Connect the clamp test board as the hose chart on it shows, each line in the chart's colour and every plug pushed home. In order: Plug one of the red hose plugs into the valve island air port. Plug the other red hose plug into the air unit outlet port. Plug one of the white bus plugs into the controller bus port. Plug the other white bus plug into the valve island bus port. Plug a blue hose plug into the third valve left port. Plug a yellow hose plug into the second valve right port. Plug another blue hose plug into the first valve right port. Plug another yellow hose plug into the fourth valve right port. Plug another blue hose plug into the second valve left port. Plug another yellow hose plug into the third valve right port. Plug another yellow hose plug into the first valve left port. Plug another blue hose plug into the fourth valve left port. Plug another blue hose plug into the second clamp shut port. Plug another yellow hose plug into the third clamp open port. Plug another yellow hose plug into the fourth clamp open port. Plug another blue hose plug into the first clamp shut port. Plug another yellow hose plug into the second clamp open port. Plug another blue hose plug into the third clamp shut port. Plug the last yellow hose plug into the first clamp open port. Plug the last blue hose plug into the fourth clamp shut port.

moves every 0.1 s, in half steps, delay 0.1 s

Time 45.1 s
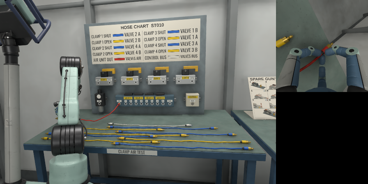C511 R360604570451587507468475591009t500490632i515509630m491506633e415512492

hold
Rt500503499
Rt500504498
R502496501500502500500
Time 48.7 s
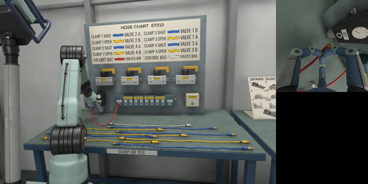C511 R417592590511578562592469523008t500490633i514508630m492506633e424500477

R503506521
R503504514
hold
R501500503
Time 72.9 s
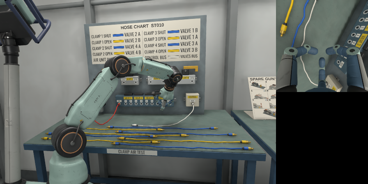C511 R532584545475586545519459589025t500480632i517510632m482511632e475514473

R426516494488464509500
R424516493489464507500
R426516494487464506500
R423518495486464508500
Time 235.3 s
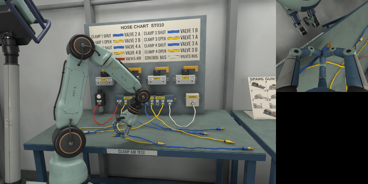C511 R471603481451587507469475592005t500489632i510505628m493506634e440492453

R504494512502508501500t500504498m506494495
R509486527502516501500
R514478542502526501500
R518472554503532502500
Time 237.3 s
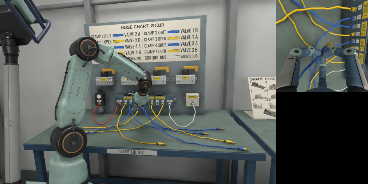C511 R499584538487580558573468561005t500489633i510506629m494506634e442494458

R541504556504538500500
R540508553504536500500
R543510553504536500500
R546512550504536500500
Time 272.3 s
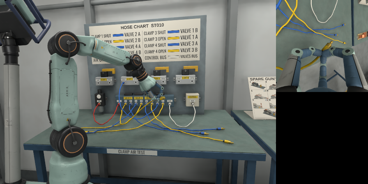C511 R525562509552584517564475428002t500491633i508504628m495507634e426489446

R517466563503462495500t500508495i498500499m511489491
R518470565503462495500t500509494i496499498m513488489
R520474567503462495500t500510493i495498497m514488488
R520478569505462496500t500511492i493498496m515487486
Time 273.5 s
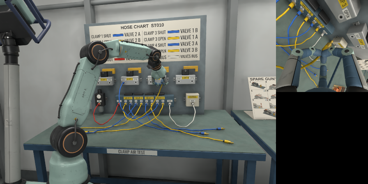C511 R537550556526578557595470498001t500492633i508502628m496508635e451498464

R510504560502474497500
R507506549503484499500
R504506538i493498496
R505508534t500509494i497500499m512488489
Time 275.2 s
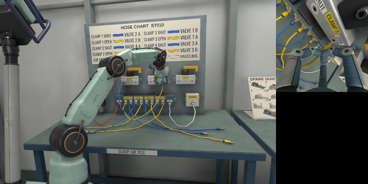C511 R540552576517580558594470515001t500492634i508503629m496508635e468514480

R501498510
R501496510
R501494510503500499500t500508495i498501499m511489491
R500496512508500498500t500507495m510489491
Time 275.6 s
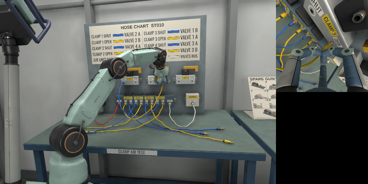C511 R540552578517579558594470515001t500492634i508503629m495508635e469517481

R500500512514500497500t500508494i497500499m511488490
R500502514513500499500t500510493i496499497m513488488
R500502514i495499497m514487487
R501502517t500512491i493498495m516486484
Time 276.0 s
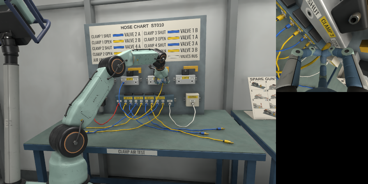C511 R541552580518575564594467512001t500491634i508503629m495507636e467514480

R503504518t500513491m517486484
R504504517
R499502516i493498495
R496500514
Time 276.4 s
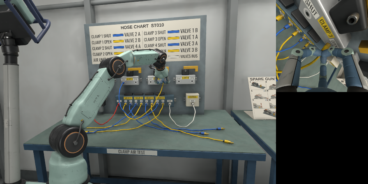C511 R541552581518575564594467512001t500491633i507503629m495508635e468515481

hold
R500502512
R500504514
R500506519
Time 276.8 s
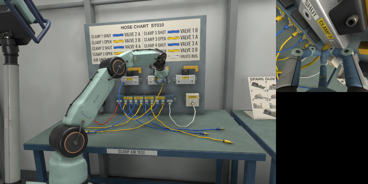C511 R541551581518575564594467512001t500491633i507503629m495508635e468516481

R501506522
R502504527
R502506532
R502504508500500500500
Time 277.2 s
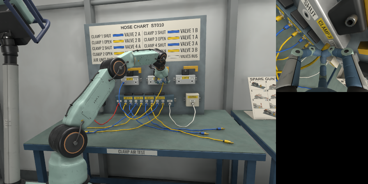C511 R541551581518575564594467512001t500491633i507502628m494507635e469517482

R499506506
hold
hold
hold
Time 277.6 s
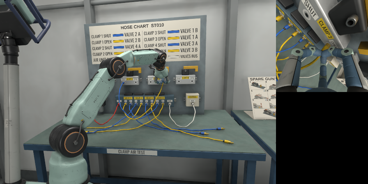C511 R541551581518575564594467512001t500492633i507503629m495508635e468516481

hold
R499504509
R498504503503498499500
R497504498
R496502495
R497500493
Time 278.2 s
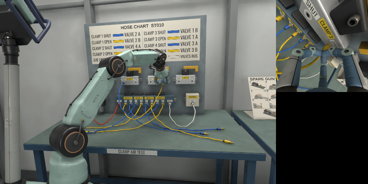C511 R540552581518574565594467512001t500493633i507503629m496509635e468515480

R499500494m517484484
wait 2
R499500497t500510492i494498496m515487485
R500500500t500502495i499501499m505493491
R499500497t500493498i506505503m494500496
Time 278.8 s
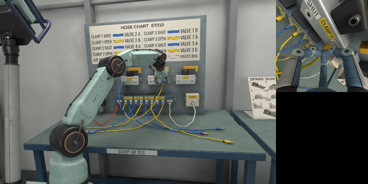C511 R540552580517574565594467512001t500493634i508503629m496509636e467514480

R500500493t500489499i508506503m490503497
R499498487t500489500m489502498
R497494486i504503502m489500500
R499492487i503502501m493500500
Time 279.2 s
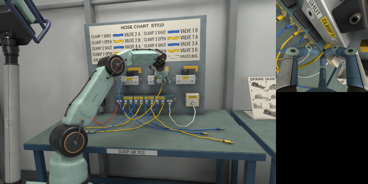C511 R540551579518574565593467513018t500482632i515508632m487511632e467513479

R499486483m497500501
R497468475
R493456465
R494460464
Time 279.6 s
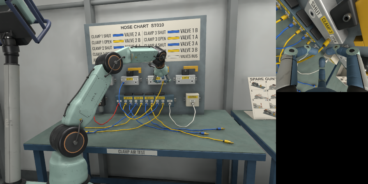C511 R539546574518574565594467512024t500480632i517510633m482510633e465510476

R497466463
R504468453
R511468436
R520478426
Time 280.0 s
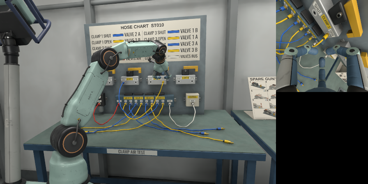C511 R539539564518574565593467512024t500480632i517510633m482510633e461505471

R530496422
R535504421
R535504425
R528504440
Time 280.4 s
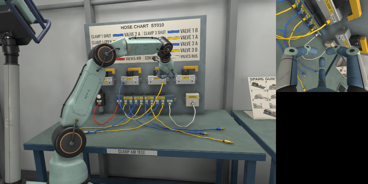C511 R545537547517574565594467513024t500480632i517510633m482510633e460501464

R520504456
R510502476
hold
hold
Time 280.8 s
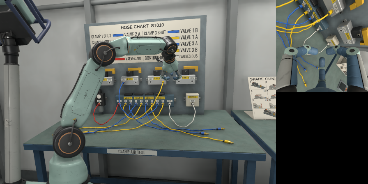C511 R549538539517574565594467513024t500480632i517510633m482510633e460500460

hold
B500498500
B499492500
B498484500
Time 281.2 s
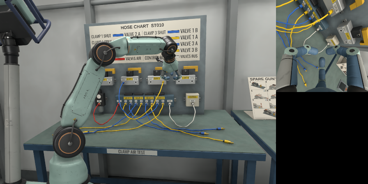C511 R549538539517574565594467513024t500480632i517510633m482510633e460500460

B498477500
B498473499
B498470499
B498470500
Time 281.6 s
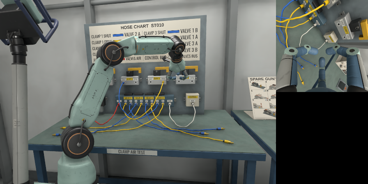C511 R559538536517574565594467512024t500480632i517510633m482510633e469500458

B498472500
B498477500
R497500501 B499485500
B500493500
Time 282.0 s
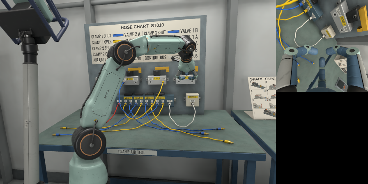C511 R571538533517574565594467512024t500480632i517510633m482510633e481500455

hold
hold
hold
hold
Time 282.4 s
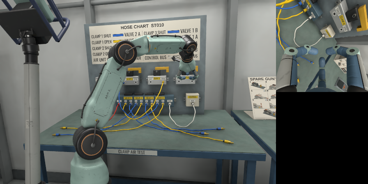C511 R571538533517574565594467512024t500480632i517510633m482510633e483500455

hold
hold
R507510488499502502500
R513522475497508505500
R516528470494516510500
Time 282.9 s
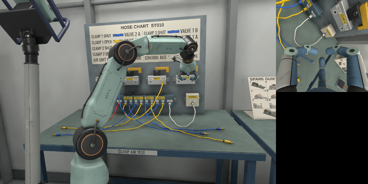C511 R572540532518575564594468511024t500480632i517510633m482510633e483500455

R516528470492524514500
R516528470488528516500
R516526470488530516500
R517526473489530514500
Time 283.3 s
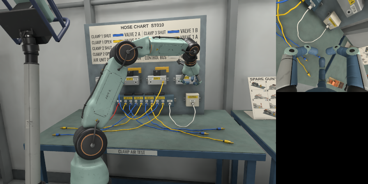C511 R576546525520581555598479496024t500480632i517510633m482510633e484500455

R517528473489532514500
R515526472489532514500
R515526472490532513500
R515526472488534511500
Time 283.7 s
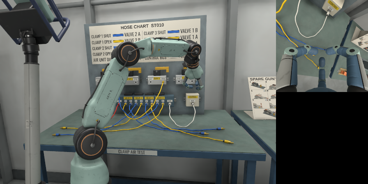C511 R579552518523587544596488473024t500480632i517510633m482510633e486501455

R515528472488534511500
R517528473489532510500
R518528471489532507500
R516528470490534505500
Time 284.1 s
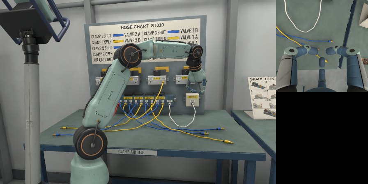C511 R583558511525592530587493450024t500480632i517510633m482510633e488503456

R516528470491536504500
R517530468491536504500
R517530468491534504500
R517530468492534502500
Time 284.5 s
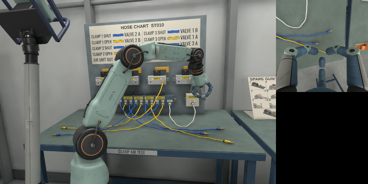C511 R587564504528594517571491430024t500480632i517510633m482510633e490504457

R517530468491536499500
R518532467490536496500
R520532468492536497500
R518532467493534496500
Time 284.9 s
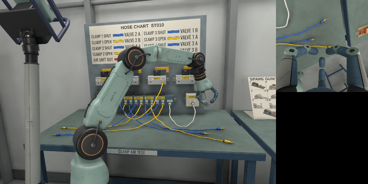C511 R591571496531595503549486414024t500480632i517510633m482510633e492506458

R519534465493534493500
R519534465493534493500
R519536465494536491500
R518538467495534490500
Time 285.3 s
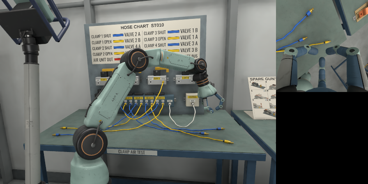C511 R595579488534593489524480405024t500480632i517510633m482510633e495508459

R517542468494534487500
R517548473495534485500
R514556478497532486500
R510568485497524489500
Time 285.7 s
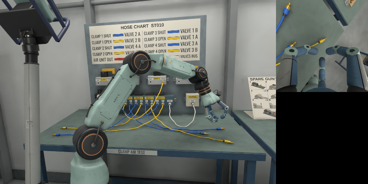C511 R599588481539589476497476403024t500480632i517510633m482510633e497511461

R509578489498516492500
R507572493499508494500
R505554496499502497500
R502536497
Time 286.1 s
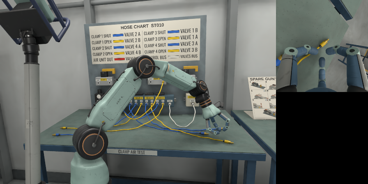C511 R601604478541587471485475404024t500480632i517510633m482510633e502515464

R503520499
R503510499
hold
hold
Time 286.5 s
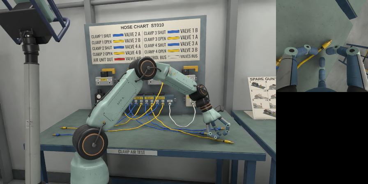C511 R601608478541587471485475404024t500480632i517510633m482510633e503517465

R500500500
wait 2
R501502498
R502506497
R503508495
R504508493500498500500
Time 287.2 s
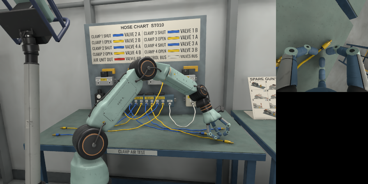C511 R601609478541587471485475404024t500480632i517510633m482510633e504518465

R506508494
R506508494
R506508494
R504510493500498500500
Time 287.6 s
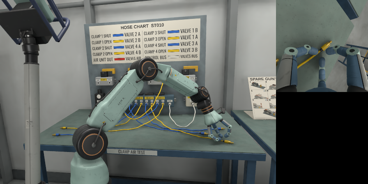C511 R603610476541587471486475404024t500480632i517510633m482510633e505518464

R503510495
R503510495
R503510495
R502510497500498500500
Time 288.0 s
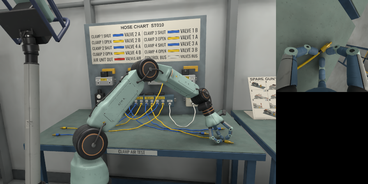C511 R603612475541587472487475404024t500480632i517510633m482510633e506519464

R503508499
R502508501
R500510500
R500500500
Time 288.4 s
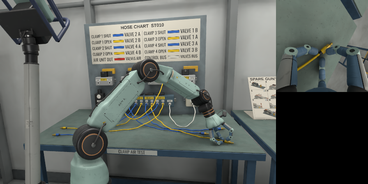C511 R604614475542587472488475404024t500480632i517510632m483511632e506520464

Rt500500501m499499501
hold
hold
hold
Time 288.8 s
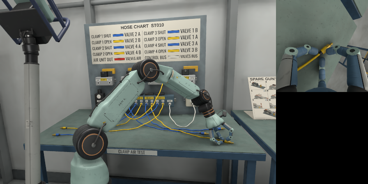C511 R604614475541587472488475404023t500480633i517510632m483510633e506520464

hold
R500506500t500505500i496497500m504497500
R500512500
R500514500t500505500m504497500
Rt500504500m504497500
R498516499t500504500m504498500
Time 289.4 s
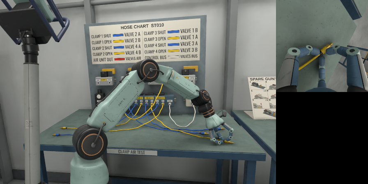C511 R604614475542586472488475404017t500485633i517510632m487508633e506520464

R498518499t500499500m505498500
Ri500499501m505498500
Rm505497500
Ri500500501m504497500
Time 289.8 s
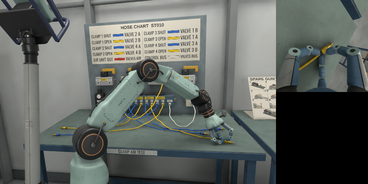C511 R604614475543586472488475404014t500486633i518511632m492505633e506520464

R500514500t500501500i498498500m502498498
R500504500t500503498i495497498m504497495
R500492500t500504498i494497498m505497495
R500476500i494497498m506496495
